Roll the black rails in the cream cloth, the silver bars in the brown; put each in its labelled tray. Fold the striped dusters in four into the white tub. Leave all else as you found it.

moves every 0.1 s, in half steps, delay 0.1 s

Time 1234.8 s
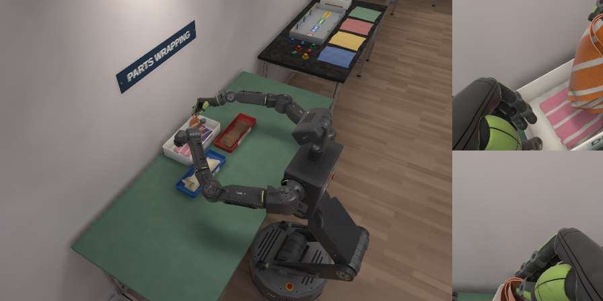C547 R455797587443552437420482558000t514539625i521553626m504551626r487547622l472549609e578784595 L446812549511596527582507443016t515469625i521438625m504437625r487437622l472435610e485789452

R505474497502502496500 L507490489505500497500t500515500i500485500m500485500r500489500l500487500
R507462493502502492500 L510488482508502495500t500520500i500480500m500480500r500484500l501484500
R510456489504500491500 L511484479510502494500l501487500
R511456488504500491500 L511484476510500494500r500489500l501492499
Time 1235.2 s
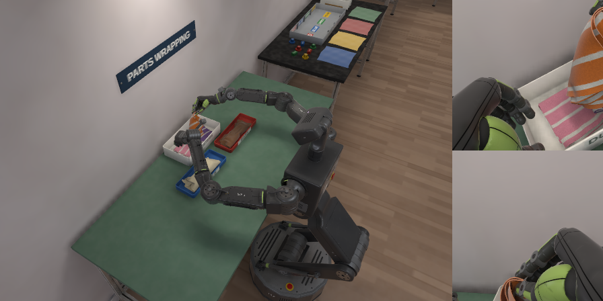C547 R456793587444555438420484558000t514539625i521553626m504551626r487547622l472549609e578779595 L447810548513595530582507443040t515480625i521425626m504425625r487427622l472424610e484790449

R514460489505500490500 L513486475510500494500l500495499
R516464488505500490500 L516484476509502492500
R518466487504500491500e501460494 L516482476509502492500
R520468487503500489500e506462494 L516482473511500491500
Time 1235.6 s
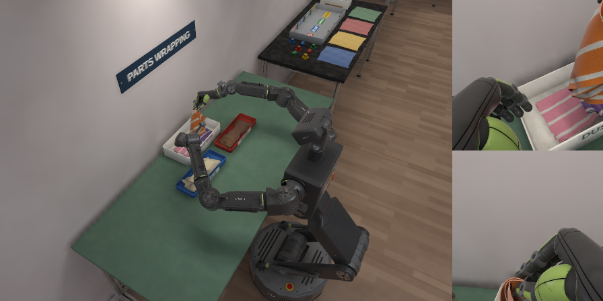C547 R458784585448561440419488558000t514539625i521553626m504551626r487547622l472549609e579771594 L449807543518591537582507443057t515489625i521417625m504417625r487417622l473415609e484792442

R524468485501500487500 L520484471511500491500
R526472481501498487500 L521482470511500491500
R529472482503498486500 L523482469511500491500
R532474480503498486500 L523482469510500489500
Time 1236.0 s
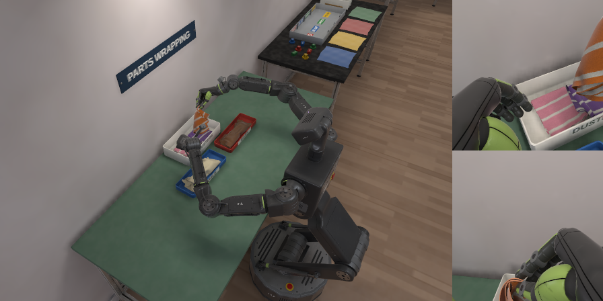C547 R463778582454566440418495557000t514539625i521553626m504551626r487547622l472549609e581763594 L453803537524586544582506443057t515489625i521417625m504417625r487417622l473415609e484794434

R534476479503498486500 L523482469508500490500
R534478479501498487500 L524484471511500491500
R534480479501498487500 L523484473511500491500
R533484477503498486500 L522484475511500491500
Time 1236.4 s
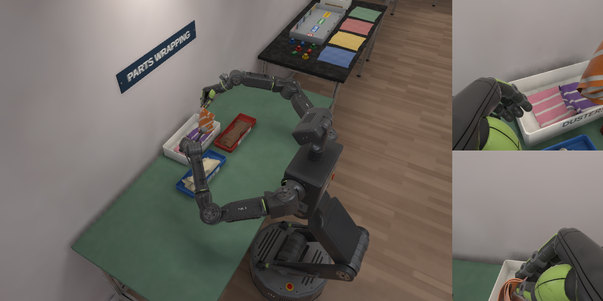C547 R470773578462571441417502556000t514539625i521553626m504551626r487547622l472549609e584758593 L458800531530581551583505444057t515489625i521417625m504417625r487417622l473415609e485796425

R533486477504498488500 L520486476509500492500
R533490477501496487500 L519486478508500490500
R534490479501496487500e508480495 L521486480508500490500
R532490480503496486500 L521486480509498492500e506498472
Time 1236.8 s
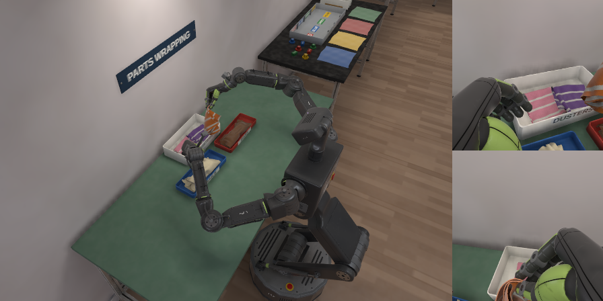C547 R477771573470576442417509555000t514539625i521553626m504551626r487547622l472549609e586753593 L463797526535575557583503445057t515489625i521417625m504417625r487416622l473415609e486797419

R534490479503496486500 L521486480507498493500
R536492478501496487500 L519486481507498493500
R535494480503496489500 L518488484509500492500
R534494479504496488500 L519488486509500492500
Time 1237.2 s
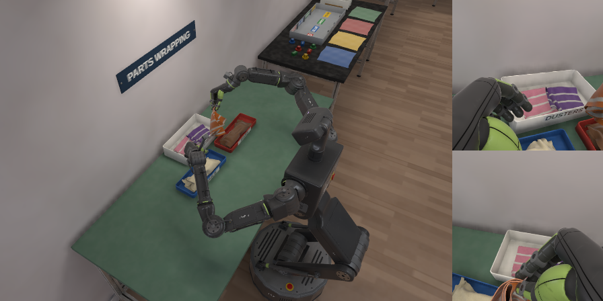C547 R484770568479580443417517553000t514539625i521553626m504551626r487547622l472549609e589749592 L467794522538569562584502446057t515489625i521417625m504417625r487417622l473415609e488797412

R534496479503498486500 L517488485507498493500
R529496482503498489500 L514492489506498494500
R520496487500498493500 L510494494505500497500
R510498494500498496500 L506496499
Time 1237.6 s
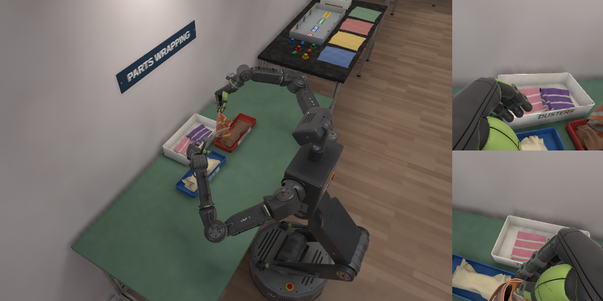C547 R491769564488582445418523552000t514539625i521553626m504551626r487547622l472549609e591747592 L470792519541563566585500447057t515489625i521417625m504417625r487416622l473415609e489798408

hold
R503498501
hold
hold
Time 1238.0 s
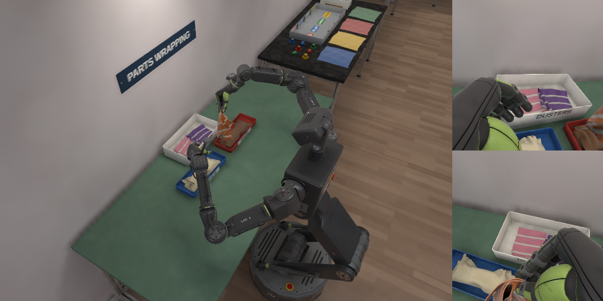C547 R492769563490583445418524551000t514539625i521553626m504551626r487547622l472549609e591746591 L470792519542562567585500447057t515489625i521417625m504417625r487416622l473415609e490798407

hold
hold
hold
L504496500
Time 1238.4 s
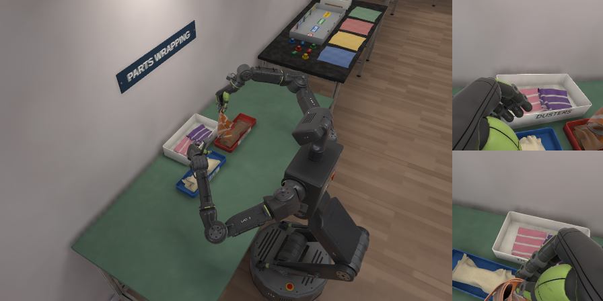C547 R493769563490583445418524551000t514539625i521553626m504551626r487547622l472549609e591746591 L471792519542562567585500447057t515489625i521417625m504417625r487416622l473415609e490798407

R503498501
L503498501
R503498501
hold
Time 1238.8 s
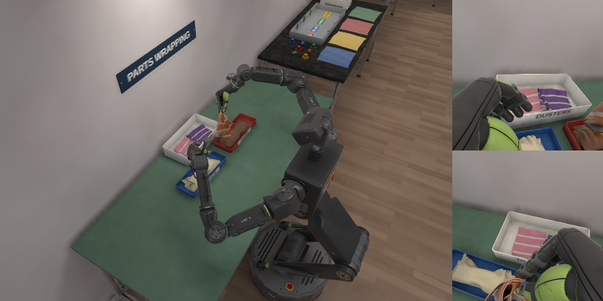C547 R493769563490583445418524551000t514539625i521553626m504551626r487547622l472549609e591746591 L471791519542562567585500447057t515489625i521417625m504417625r487416622l473415609e490798407

hold
hold
hold
hold
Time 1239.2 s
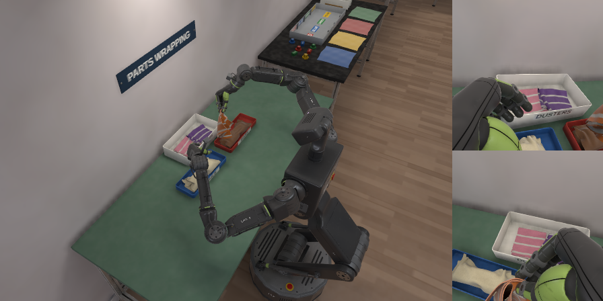C547 R493769563490583444418524551000t514539625i521553626m504551626r487547622l472549609e591746591 L471792519542562567585500447057t515489625i521417625m504417625r487416622l473415609e490798407

hold
hold
hold
hold
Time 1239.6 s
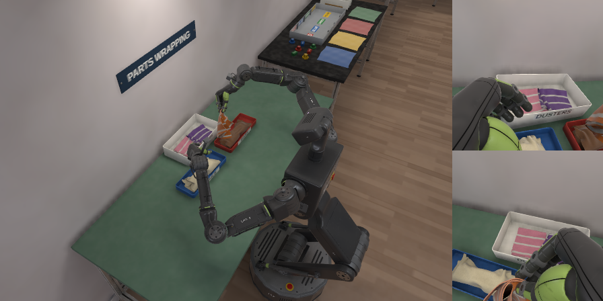C547 R493769563490583445418524551000t514539625i521553626m504551626r487547622l472549609e591746591 L471792519542562567585500447057t515489625i521417625m504417625r487416622l473415609e490798407

hold
hold
hold
hold
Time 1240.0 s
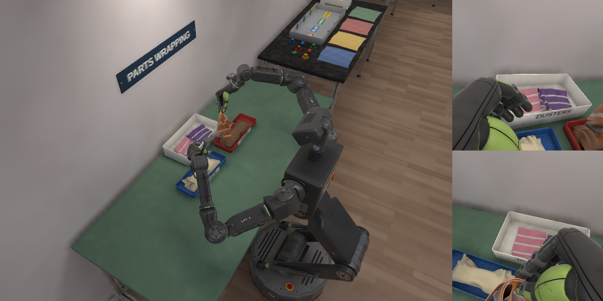C547 R493769563490583445418524551000t514539625i521553626m504551626r487547622l472549609e591746591 L471792519542562567585500447057t515489625i521417625m504417625r487416622l473415609e490798407

hold
hold
hold
hold
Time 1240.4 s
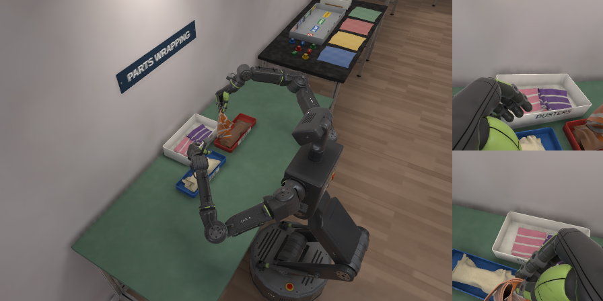C547 R493769563490583445418524551000t514539625i521553626m504551626r487547622l472549609e591746591 L471792519542562567585500447057t515489625i521417625m504417625r487416622l473415609e490798407

hold
R471472521
R449456535e442488461
R490490504e491492489
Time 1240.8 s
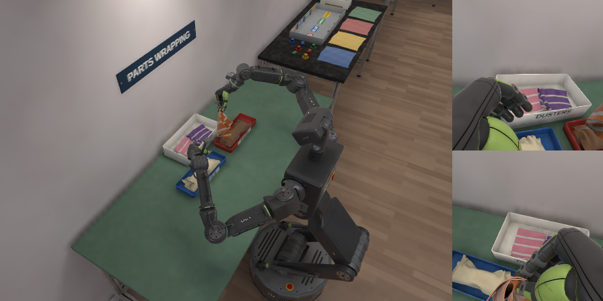C547 R488765567490582444418524551000t514539625i521553626m504551626r487547622l472549609e584745587 L471791519542562567585500447057t515489625i521417625m504417625r487417622l473415609e490798407

R553532467e555504531 L502498499
R585550454e578512545 L507496500500500500500
R569536464e556510529
R503496501e496500498
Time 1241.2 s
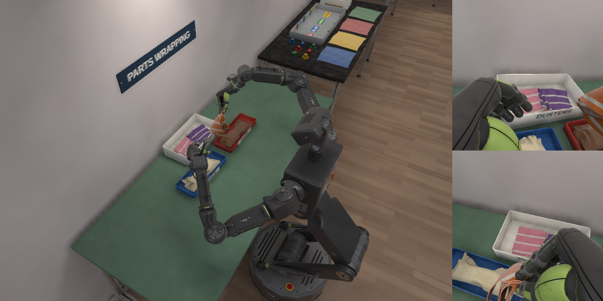C547 R496771561490583445418524551000t514539625i521553626m504551626r487547622l472549609e594746593 L471792519542562567585500447057t515489625i521417625m504417625r487416622l473415609e490798407

R441460534e444494471
R417446548e416490453
R448466530500500500500
R519508488
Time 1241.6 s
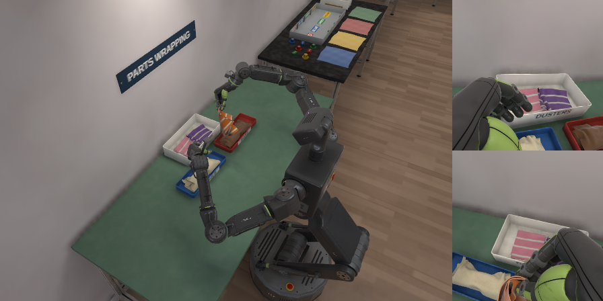C547 R488766566490582444418525551000t514539625i521553626m504551626r487546622l472549609e586745588 L471792519542562567585500447057t515489625i521417625m504417625r487416622l473415609e490798407

R574540460
R591548453
R539522480
R459478526e460492478
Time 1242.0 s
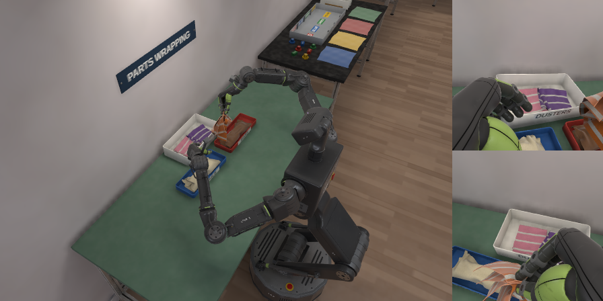C547 R500772559489582445418523552000t514539625i521553626m504551626r487546622l472549609e596747594 L472791519542562567585500447057t515489625i521417625m504417625r487416622l473415609e490798407

R427460541
R470484512
R518506487 L503496498
R527504490
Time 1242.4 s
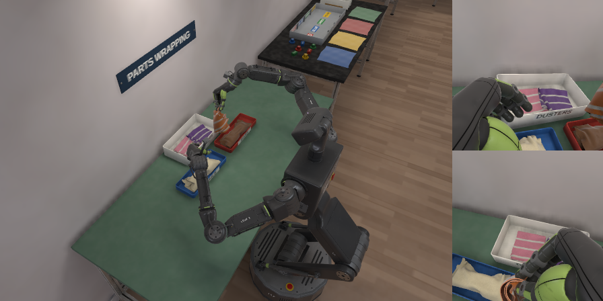C547 R489768565490582444418525551000t514539625i521553626m504551626r487546622l472549609e589746590 L470792519542562567585500447057t515489625i521417625m504417625r487416622l473415609e490799407

R515498498
hold
hold
hold
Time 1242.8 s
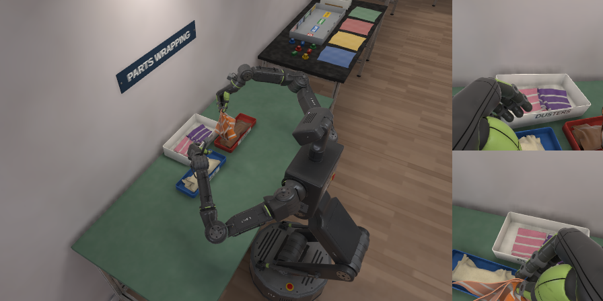C547 R493769563489582444418524551000t514539625i521553626m504551626r487546622l472549609e591746591 L471791519542562567585500447057t515489625i521417625m504417625r487416622l473415609e490798407

hold
hold
hold
hold
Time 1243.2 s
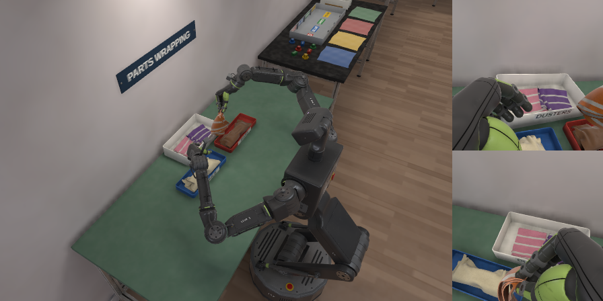C547 R492769563489582444418524551000t514539625i521553626m504551626r487546622l472549609e591746591 L471792519542562567585500447057t515489625i521417625m504417625r487416622l473415609e490798407

hold
hold
hold
hold
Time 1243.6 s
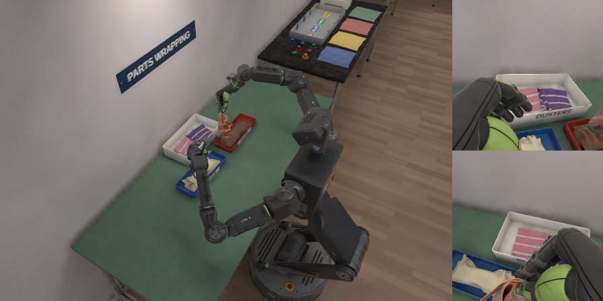C547 R492769563489582444418524551000t514539625i521553626m504551626r487546622l472549609e591746591 L471792519542562567585500447057t515489625i521417625m504417625r487416622l473415609e490798407

hold
hold
hold
hold
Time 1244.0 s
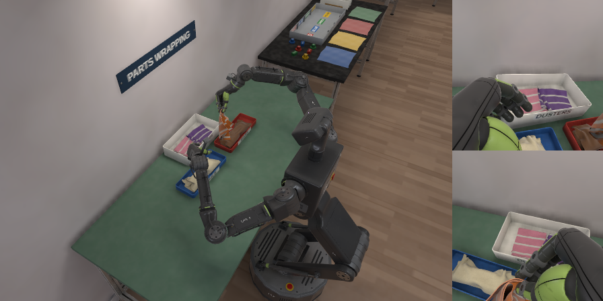C547 R493769563489582444418524551000t514539625i521553626m504551626r487546622l472549609e591746591 L471792519542562567585500447057t515489625i521417625m504417625r487416622l473415609e490798407

hold
hold
hold
hold
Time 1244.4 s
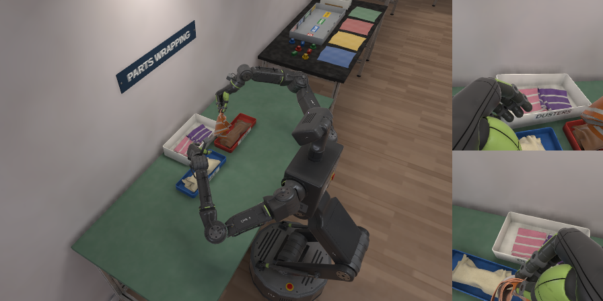C547 R493769563489582444418524551000t514539625i521553626m504551626r487546622l472549609e591746591 L471792519542562567585500447057t515489625i521417625m504417625r487416622l473415609e490798407

hold
hold
hold
hold
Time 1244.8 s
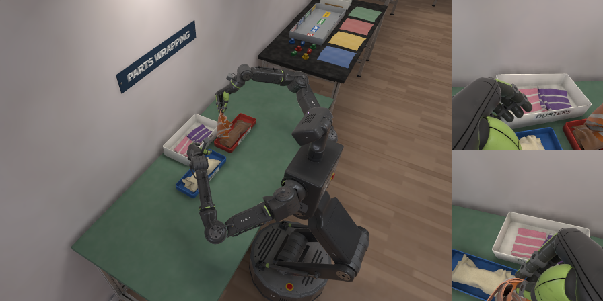C547 R493769563489582444418524551000t514539625i521553626m504551626r487546622l472549609e591746591 L471792519542562567585500447057t515489625i521417625m504417625r487416622l473415609e490798407

hold
hold
hold
hold
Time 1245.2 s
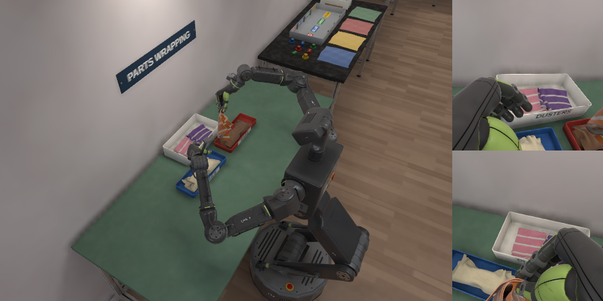C547 R493769563489582444418524551000t514539625i521553626m504551626r487546622l472549609e591746591 L471792519542562567585500447057t515489625i521417625m504417625r487416622l473415609e490798407

hold
hold
hold
hold
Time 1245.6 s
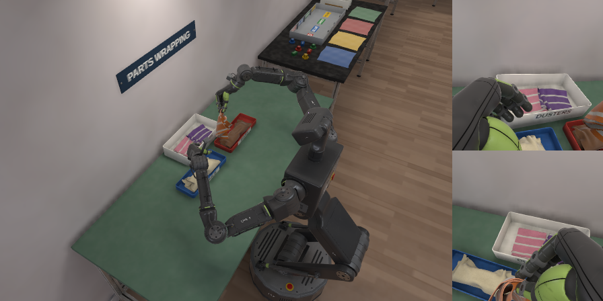C547 R493769563489582444418524551000t514539625i521553626m504551626r487546622l472549609e591746591 L471792519542562567585500447057t515489625i521417625m504417625r487416622l473415609e490798407

hold
hold
hold
hold
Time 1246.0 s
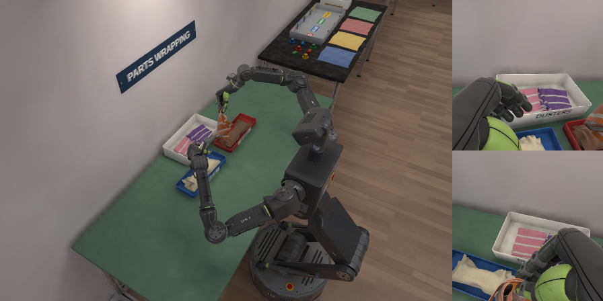C547 R493769563489582444418524551000t514539625i521553626m504551626r487546622l472549609e591746591 L471792519542562567585500447057t515489625i521417625m504417625r487416622l473415609e490798407

hold
hold
hold
hold
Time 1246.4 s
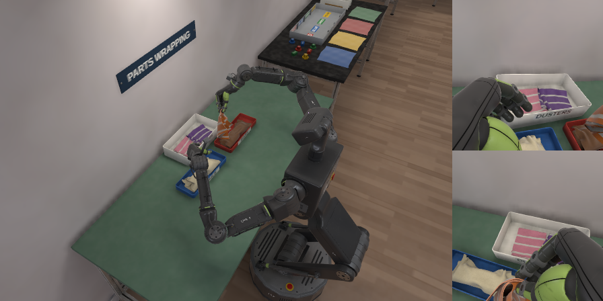C547 R493769563489582444418524551000t514539625i521553626m504551626r487546622l472549609e591746591 L471792519542562567585500447057t515489625i521417625m504417625r487416622l473415609e490798407

hold
hold
hold
hold
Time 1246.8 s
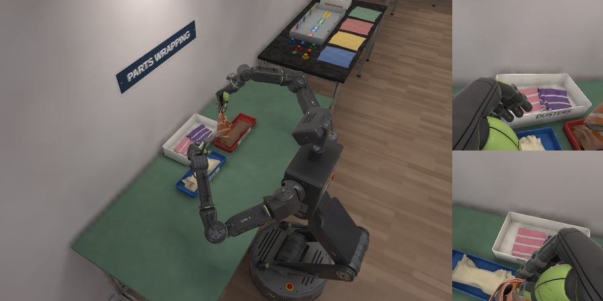C547 R493769563489582444418524551000t514539625i521553626m504551626r487546622l472549609e591746591 L471792519542562567585500447057t515489625i521417625m504417625r487416622l473415609e490798407

hold
hold
hold
hold
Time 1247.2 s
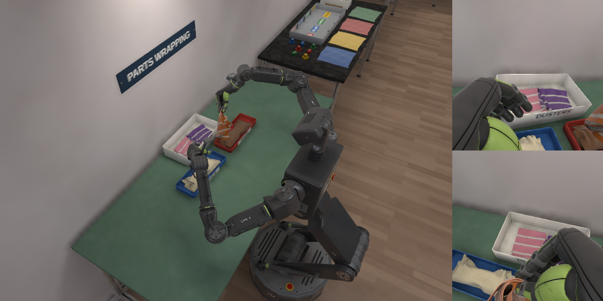C547 R493769563489582444418524551000t514539625i521553626m504551626r487546622l472549609e591746591 L471792519542562567585500447057t515489625i521417625m504417625r487416622l473415609e490798407

hold
hold
hold
hold
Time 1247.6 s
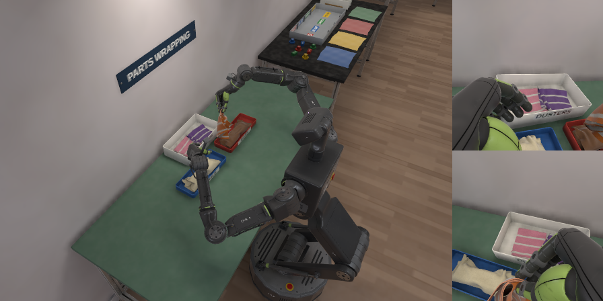C547 R493769563489582444418524551000t514539625i521553626m504551626r487546622l472549609e591746591 L471792519542562567585500447057t515489625i521417625m504417625r487416622l473415609e490798407

hold
hold
hold
hold
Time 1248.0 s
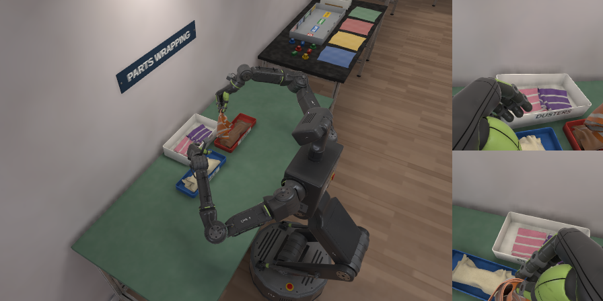C547 R493769563489582444418524551000t514539625i521553626m504551626r487546622l472549609e591746591 L471792519542562567585500447057t515489625i521417625m504417625r487417622l473415609e490798407

R504498500502504499500 L506498501
R504498500505506497500 L506500501502500499500
R505496497507510496500 L508502502503500498500
R505496497507512496500 L508502502503500498500
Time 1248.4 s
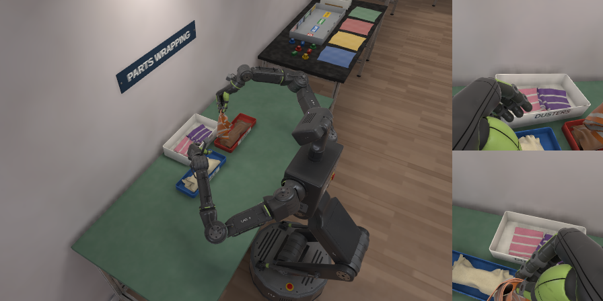C547 R493769563489584447420524555000t514539625i521553626m504551626r487546622l472549609e591745591 L471792519542561567585500447057t515489625i521417625m504417625r487416622l473415609e490799407

R505496497508514495500 L509502504503500498500
R505498497508514495500 L509502504505500497500
R505498497508514495500 L511502503
R506496499508514495500 L511502503503498498500
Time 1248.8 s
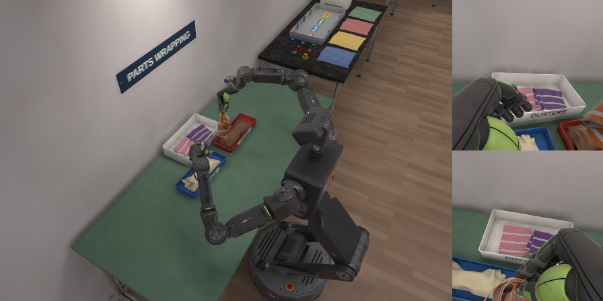C547 R493769563487587453427524564000t513539625i521553626m504551626r487546622l472549609e591741588 L473793520544558569585500447057t515489625i521417625m504417625r487416622l473415609e490800407

R505496497510514494500 L509502504503498498500
R505496497508514495500 L509502504505500497500
R505498497508514495500 L511504503
R505498497508512495500e494478480 L511504503504500500500
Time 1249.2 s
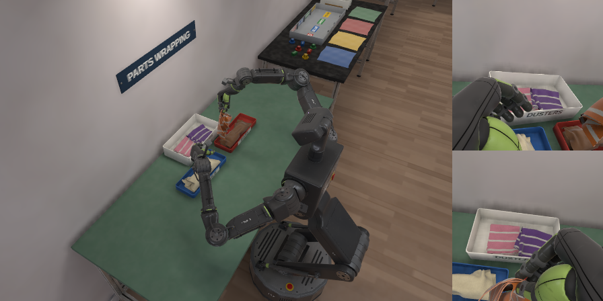C547 R494769563486591461435522573000t513539625i521553626m504551626r487546622l472549609e590738585 L475794520544555571585500447057t515489625i521417625m504417625r487416622l473415609e491801406

R506496499508512495500 L509502504504500500500
R508496497508514495500 L509502504503500498500
R506498499508514495500 L509502504505500497500
R505498497508514495500 L509502504
